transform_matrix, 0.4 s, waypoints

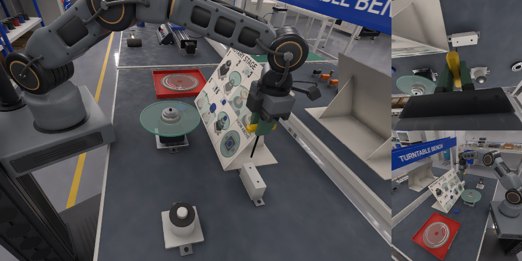R 441 -457 203, 0 0 -100, -34 -94 0, 17. Base. Camera 51 -678 511, 50 60 -63, 80 -60 6
matrix: 0.941 -0.337 -0.004 0.441 -0.337 -0.941 -0.001 -0.457 -0.004 0.002 -1.000 0.203; gripper: 0.017
base: 0.000 0.000 0.000

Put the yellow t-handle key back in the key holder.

matrix: 0.918 -0.396 0.000 0.443 -0.396 -0.918 -0.003 -0.462 0.001 0.003 -1.000 0.178; gripper: 0.000
